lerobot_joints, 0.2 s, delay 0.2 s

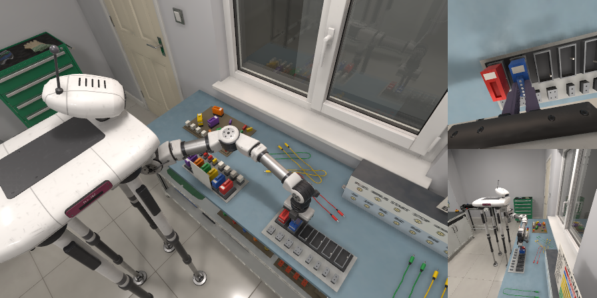R joints 34 98 102 66 77 83 -97, 502 -587 89, 0 0 -100, -2 -100 0, 11. Torso joints 593. Base. Camera 6 -773 1127, 43 51 -75, 67 -73 -10
{"j1.pos": 33.7, "j2.pos": 98.4, "j3.pos": 101.6, "j4.pos": 66.0, "j5.pos": 77.5, "j6.pos": 82.9, "j7.pos": -97.0, "grip.pos": 10, "t1.pos": 593.4, "forward.pos": 0.0, "left.pos": 0.0, "turn_left.pos": 0.0}

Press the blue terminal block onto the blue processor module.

{"j1.pos": 33.6, "j2.pos": 98.3, "j3.pos": 101.4, "j4.pos": 65.8, "j5.pos": 77.2, "j6.pos": 83.0, "j7.pos": -96.8, "grip.pos": 25, "t1.pos": 593.5, "forward.pos": -0.1, "left.pos": 0.0, "turn_left.pos": 0.0}
